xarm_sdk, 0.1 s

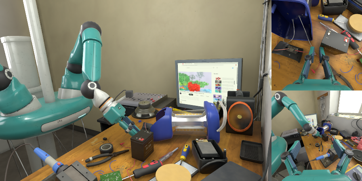R 420 -331 1023, 42 90 -7, 90 -43 -6, 96. L 603 4 803, 62 24 -74, 36 -93 0, 14. Camera 954 -471 1101, -56 80 -23, 83 56 -9
right.set_servo_cartesian([420.1, -330.8, 1023.3, -139.2, -84.7, 24.1])
right.set_gripper_position(850)
left.set_servo_cartesian([603.0, 3.9, 803.3, -179.8, -42.0, 21.1])
left.set_gripper_position(127)

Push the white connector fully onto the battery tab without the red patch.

right.set_servo_cartesian([419.9, -330.7, 1023.5, -139.5, -84.7, 24.4])
left.set_servo_cartesian([609.1, 17.8, 799.0, -180.1, -40.2, 26.3])
